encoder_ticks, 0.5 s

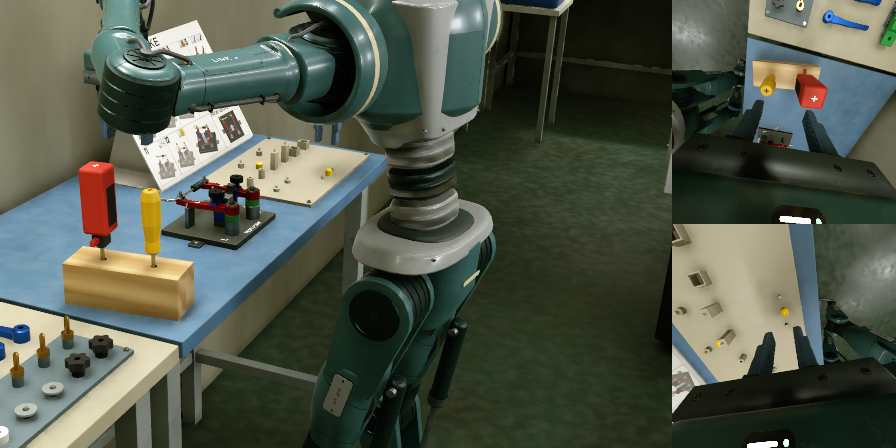R joints 71 75 -89 119 -103 76 -55, 362 -332 88, 0 0 -100, -99 -16 0, 27. L joints 104 84 -87 131 -78 102 -32, 312 330 274, 0 0 -100, 99 17 0, 56. Torso joints 487. Base. Camera -663 1384 734, 46 -80 -39, -86 -52 4
2851,2905,1030,3396,874,2916,1426,27,3227,2999,1060,3534,1162,3206,1682,56,487,0,0,2048

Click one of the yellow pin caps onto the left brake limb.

2788,2890,1001,3346,822,2837,1411,27,3227,2998,1060,3534,1161,3206,1682,56,487,0,0,2048
